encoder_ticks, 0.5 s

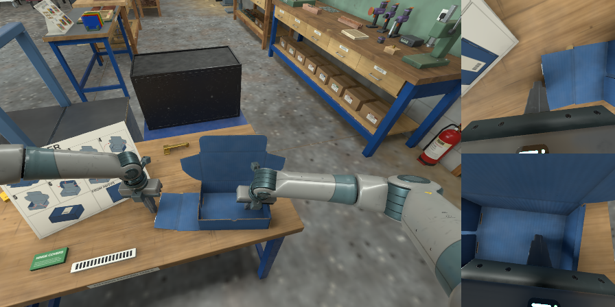R joints 57 28 -91 102 44 -69 81, 569 -65 18, 26 14 -96, 1 -99 -14, 0. L joints 78 46 -117 97 76 -54 57, 555 303 19, 0 -4 -100, 1 -100 4, 0. Torso joints 891. Base. Head 0 46. Camera 136 1 768, 69 0 -72, 0 -100 0
2694,2372,1011,3210,2546,1260,2966,0,2932,2571,718,3150,2915,1430,2702,0,891,0,0,2048,2049,2570

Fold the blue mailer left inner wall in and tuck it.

2690,2370,1010,3203,2543,1265,2965,0,2905,2624,768,3141,3030,1506,2564,0,891,0,0,2048,2049,2569
